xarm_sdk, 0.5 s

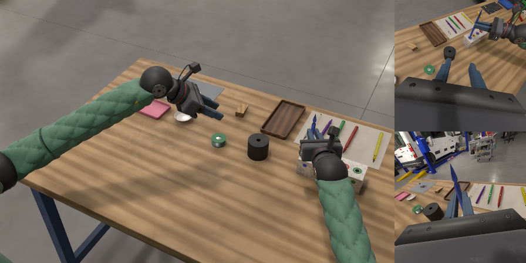R 981 -383 162, 92 33 -19, 34 -94 0, 11. L 886 -107 257, 41 -67 -62, -85 -53 0, 42. Camera -97 -433 1077, 70 28 -66, 34 -94 -4
right.set_servo_cartesian([980.6, -382.9, 162.5, -180.0, -79.0, 19.9])
right.set_gripper_position(85)
left.set_servo_cartesian([886.3, -107.3, 256.8, 180.0, -51.6, -58.1])
left.set_gripper_position(323)

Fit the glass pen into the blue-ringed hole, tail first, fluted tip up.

right.set_servo_cartesian([980.9, -383.6, 134.2, -179.8, -79.0, 19.7])
right.set_gripper_position(58)
left.set_servo_cartesian([885.9, -107.5, 257.2, 179.9, -51.6, -58.0])
